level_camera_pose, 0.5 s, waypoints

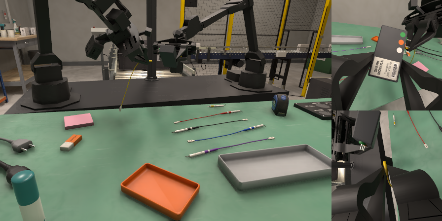R -58 101 641, 41 73 54, 31 45 -84, 4. L 15 102 697, -18 29 -94, -98 3 20, 44. Camera 275, 1 37 93, 100 -2 0
R485525410541573554531545416004 L504525424482529406402503520044

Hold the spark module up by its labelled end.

R495522415540574554529546416000 L512521431520561424403504478034
